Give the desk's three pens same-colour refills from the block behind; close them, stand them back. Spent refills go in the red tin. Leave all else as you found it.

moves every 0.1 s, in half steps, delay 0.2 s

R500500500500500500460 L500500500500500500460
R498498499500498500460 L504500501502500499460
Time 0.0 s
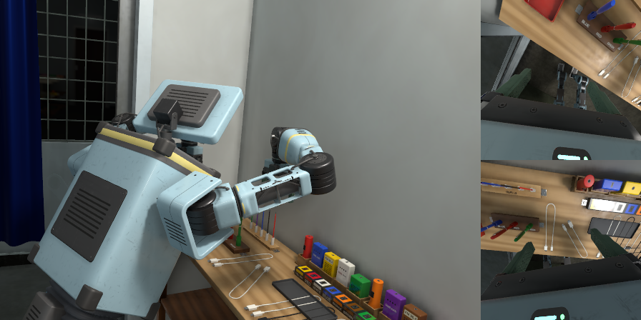C512 R543606609500600500573500432110e561563536 L458605647501600499573499432110e388565679

R494496495500494500460 L513502501505500496460
R490488493500488500460 L527504499510500491460
R484482488500480500460 L541504499515500485460
R480476483500474500472 L554506499520500482472
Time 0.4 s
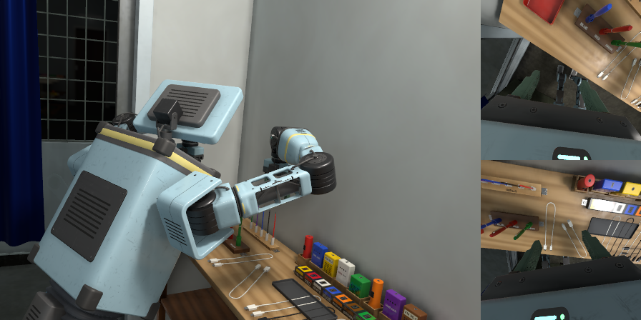C512 R542605609500600500575500434071e561563536 L460606647503600502573499432072e389565679

R477474478500470500500 L562506499523498479500
R476474480500470500500 L566506498525498478500
R478476481500472500500 L566506498527500478500
R483480486500478500500 L566504500526500476500e547486489
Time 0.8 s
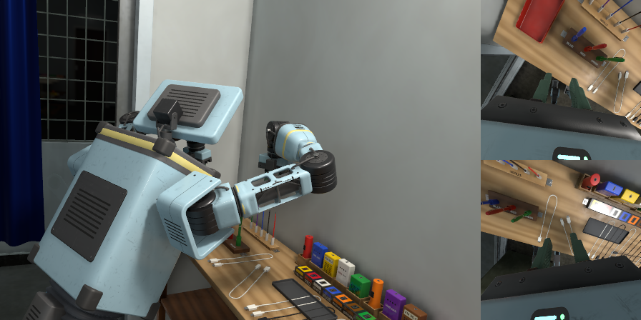C512 R537600605500600500587500451036e561562534 L472607647517597517574499432036e396563678

R489488491500486500500 L566504498524500476500e546484487
R493494496 L566504498525500478500
L566502498527500478500
L562502499525500478500
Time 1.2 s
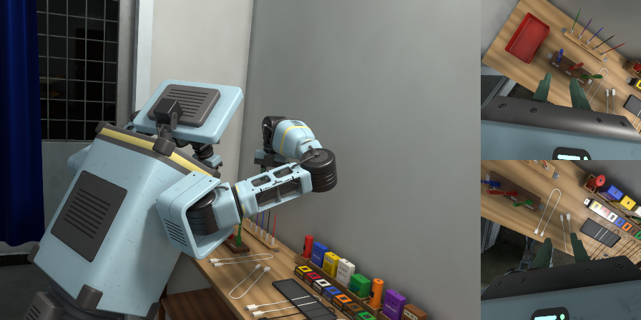C512 R534596602500600500593500464036e561560533 L487608646533588535574500432036e407560676

L556502499521500479500
L541500499516500483500
L527500499510500491500
L514500498505500496500
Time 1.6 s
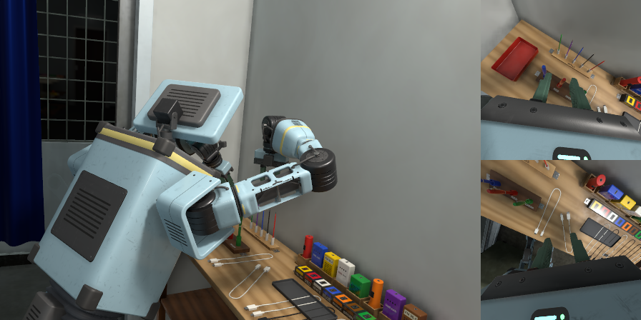C512 R534596602500600500593500464036e560560533 L500609645545574549574500432036e419559672

hold
hold
hold
B500502498
B499507493
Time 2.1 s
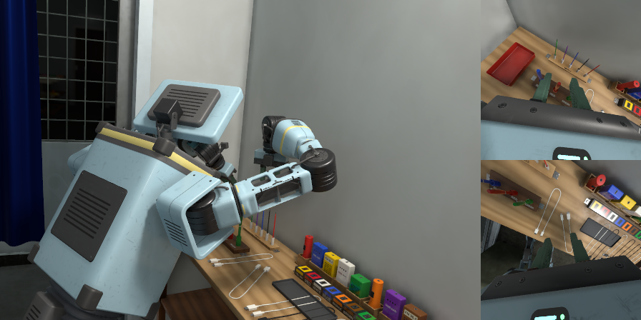C512 R534596602500600500593500464036e560560533 L503609645547571552574500433036e422559671

L499500502 B498514487
R497498503500498500500 L497500503 B496521481
R497498503 B496527476
R498500501 B496531472
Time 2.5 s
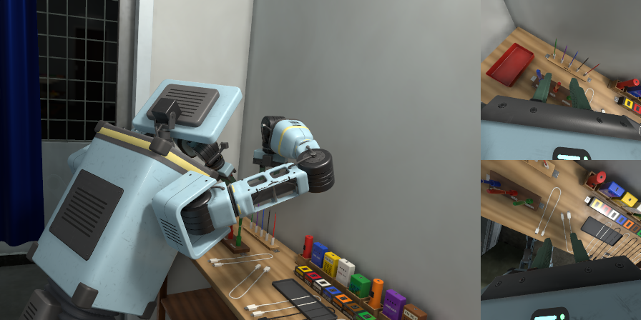C512 R532596601500600500592500461036e558560532 L502609645549571551572500431036e422559673

B495533470
B495533470
B496531471
B496528473
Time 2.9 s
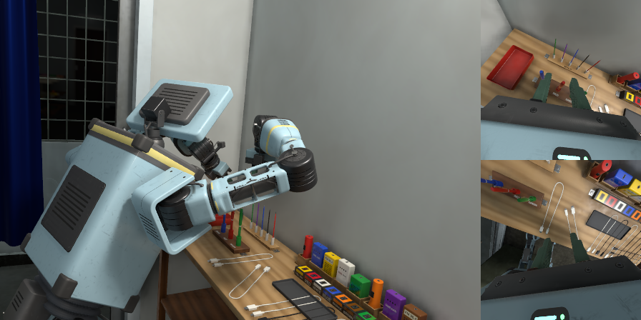C512 R525596600500600500589500454036e546560529 L499609647553571546566500425036e422559681

B497524477
B497518483
B498511490
hold
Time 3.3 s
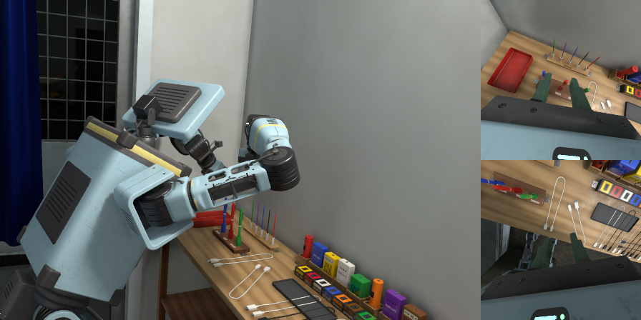C512 R520596600500600500585500447036e533560526 L497609648556571542560500420036e423559688

hold
hold
hold
hold
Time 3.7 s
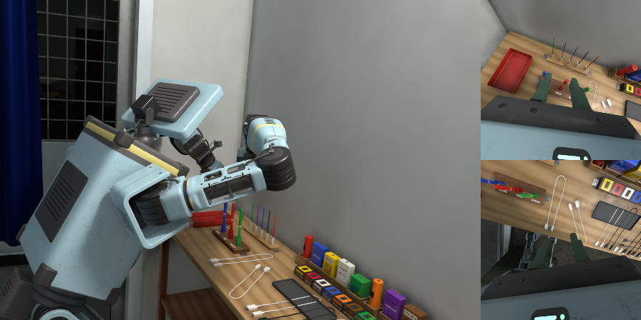C512 R519596599500600500584500447036e531560526 L497609648557571541559500419036e423559690

R496506509 L502508493501500498500
R496514522 L507520481503500497500
R495526541 L510536464505500494500
R492536559 L515550450506498492500
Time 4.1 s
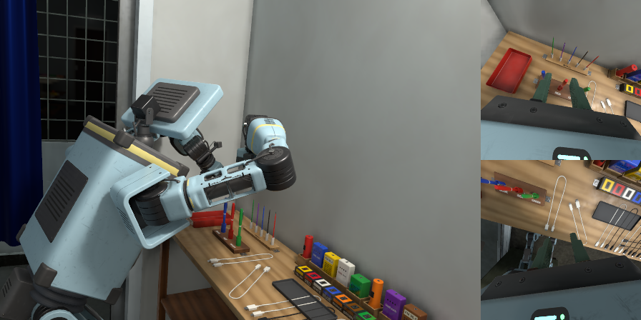C512 R518597601500600500585500447036e531561527 L497610647558570542559500419036e424559689

R488544572 L518564441507498490500
R485550579 L521570436509498487500e577534436
R484552582 L523574437509498487500e575538428
R485552579 L526576445507498490500e565546436
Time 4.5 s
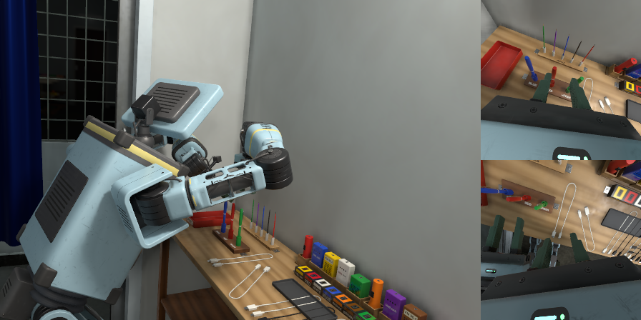C512 R516605614500600500584500447036e530563538 L500622636561564546560500420036e436564681

R489556562 L525576466504500493500e546550451
R492560544 L525574486503500495500e531548470
R496548522 L521556500
R500530506e501508504 L514532504
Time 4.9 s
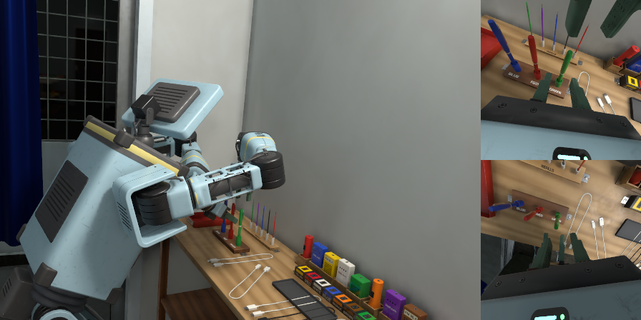C512 R514617630500600500584500446036e527568554 L506639626565558550561500421036e450574667

R500512500 L507514502
hold
hold
R500500500
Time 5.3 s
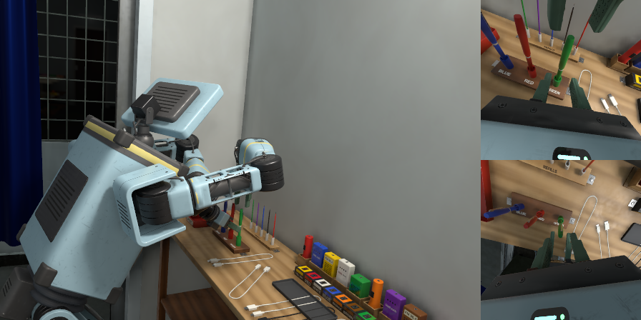C512 R513623631500600500584500446036e527571556 L509645626565557550561500421036e453579665

hold
hold
R500510500500500500492 L506504507500500500490
R501522502 L512512513
R501538502 L521520521501500502500
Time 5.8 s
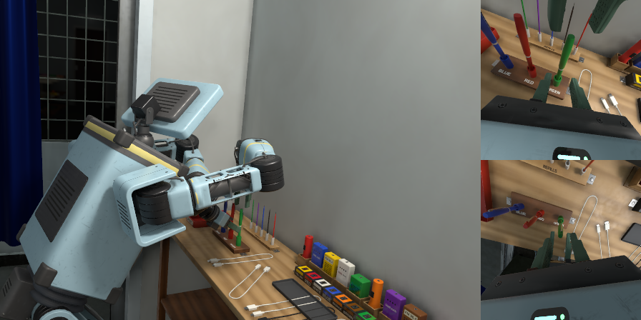C512 R513623631500600500584500446036e527571556 L509645626565557550561499421036e453579665

R501544502 L524524526
R501540502 L521520523
R500528500 L515514515
R500514500 L509506508
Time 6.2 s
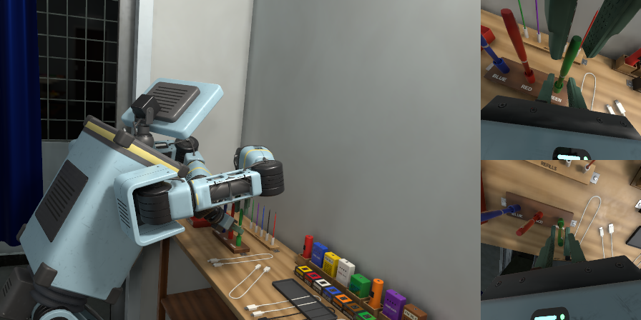C512 R513632632500600500584500446028e528575556 L513650631565558550561500421026e452582667

R500504500
hold
R500500500500500500472 L498500499500500500474
hold
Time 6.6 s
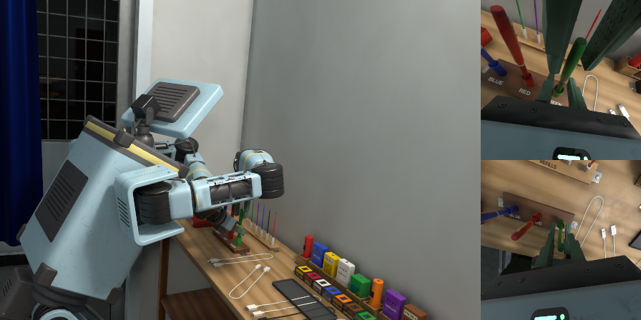C512 R513634632500600500584500446028e528577557 L515651632565558550561500421026e452583668

L500500500
hold
R500498500
R500490500
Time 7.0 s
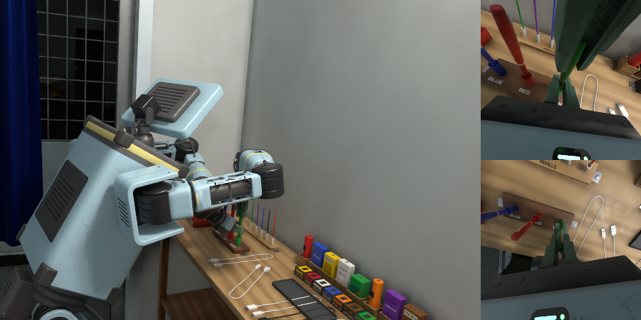C512 R513634632500600500584500446012e528577557 L515651632565558550561500421009e452583668

R500478500
R498468501
R498458501 L499508502501500502500
R501454502
R500474500
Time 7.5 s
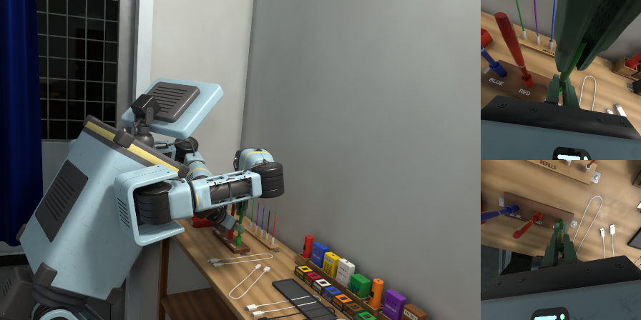C512 R513633632500600500584500446012e528576556 L515649632566557550561499421009e451582668

R500488500
hold
hold
hold
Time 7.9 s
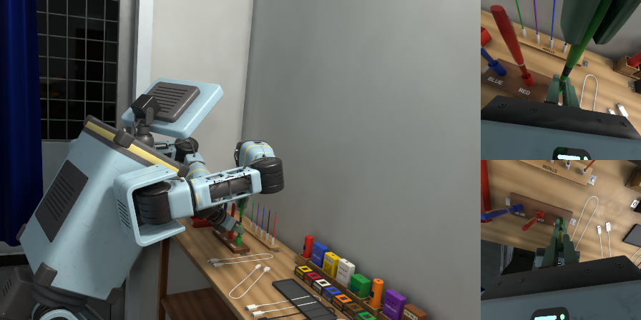C512 R513625632500600500584500446012e528573556 L515651632565557550561500421009e452583668

hold
R500490500 L499502502
R500474500
R504452493500502500500
R511442480e499468482
R528460452500506500500e511476453
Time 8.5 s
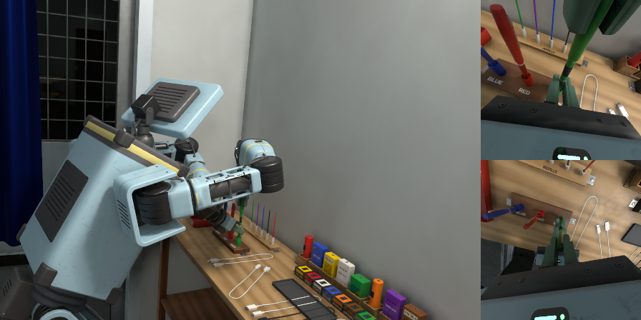C512 R513623632500600500584500446012e527572556 L515651632565557549561500421009e452583668

R543486425498508501500e524494424 Le502492493
R550500413499510502500e526502411
R549502411501510502500
R549500411500510500500
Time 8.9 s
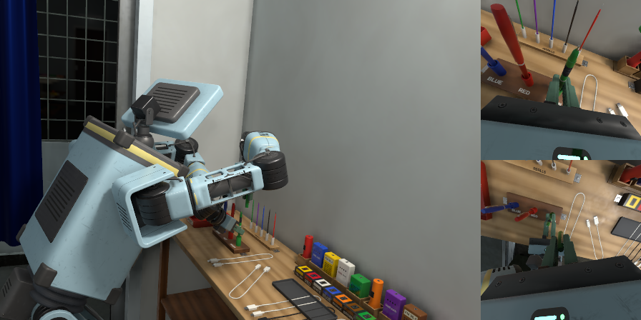C512 R519614622500600500582500443012e530567546 L515651632565557549561499420009e452583668

R550498413499508498500
R550502413498508501500
R550506413498510501500
R549520417498510501500e497518418
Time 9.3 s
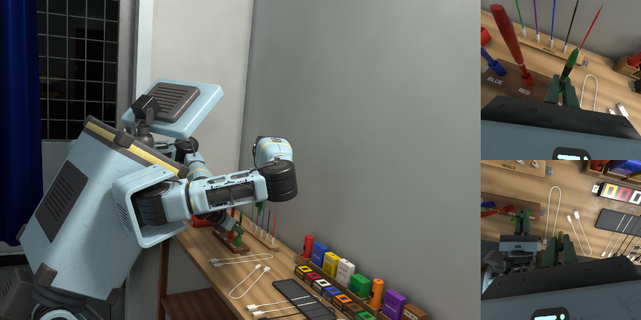C512 R530614602500600501578500437012e534569526 L515651632565557549561500421009e452582668

R548536422500510500500e494518427
R547552432500510500500
R543566440499510498500
R540574445499510498500
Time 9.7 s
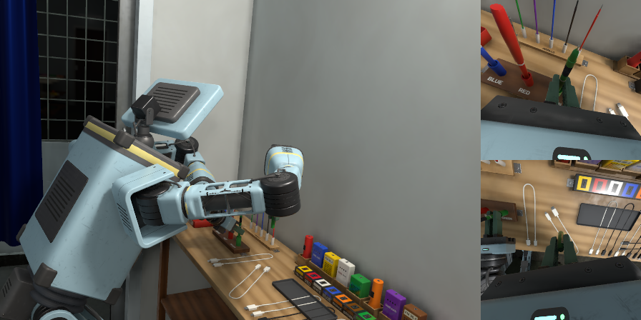C512 R539617586499600500574501432012e533574508 L515651632565557550561500421009e452582668

R538576450500510500500
R530584458500508500500
R522590469500506500500
R512588484e497526490
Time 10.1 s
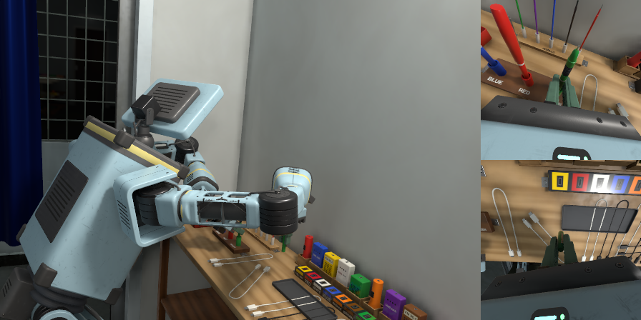C512 R550634571500600500568500426012e532582496 L515651632565557550561500421009e452582668

R505578496e502520501 Le499502498
R501558502
R498538501
R501520502
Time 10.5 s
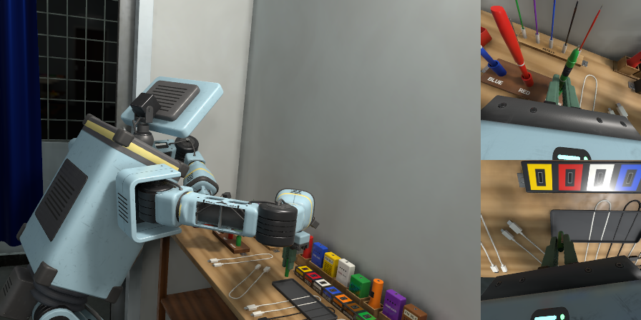C512 R553653566500600500565500424012e531588494 L515651632565558550561500421009e452582667

R500516500
hold
R498502501
hold
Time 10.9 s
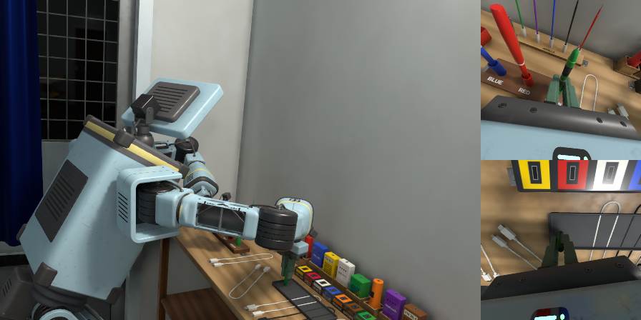C512 R553659566500600500566500424012e531591494 L515651632565557550561500421009e452582668

hold
R500502500500500500514
hold
hold
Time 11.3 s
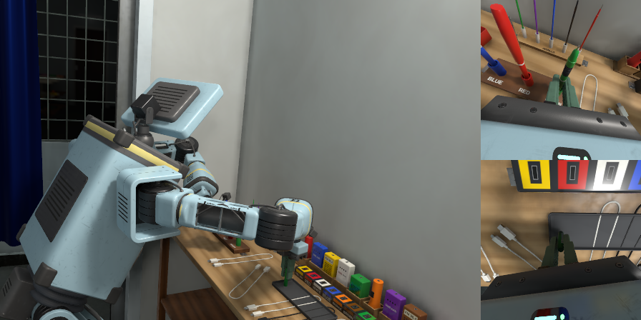C512 R553659566500600500566500424012e531591494 L515651632565557550561500421009e452582668

hold
R498492501500504500500
R498480501500510500500
R501458502501522502500
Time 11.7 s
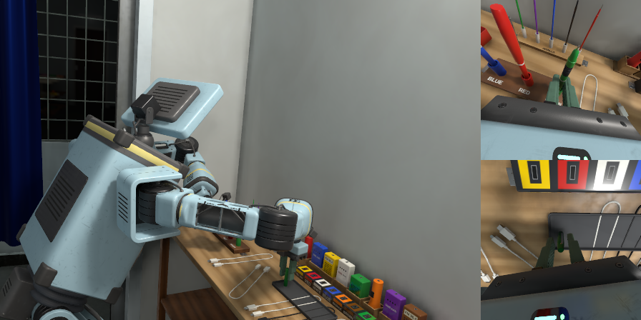C512 R553660566500600500565500424026e531591494 L515651632565557550561500421009e452582668

R501430502501538502500
R498414507500560500500
R488412518500584500500e503462510
R481426526498598501500e504464520
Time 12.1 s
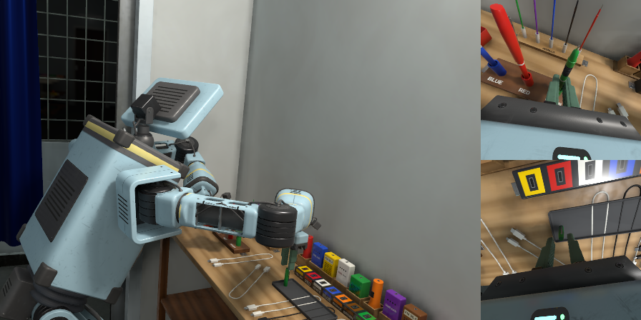C512 R553648567500600501546501411026e531588493 L515651632565557550561500421009e452582668

R476444532498604501500e505470526
R475456534501606502500
R475460534501606502500
R475462536500604500500
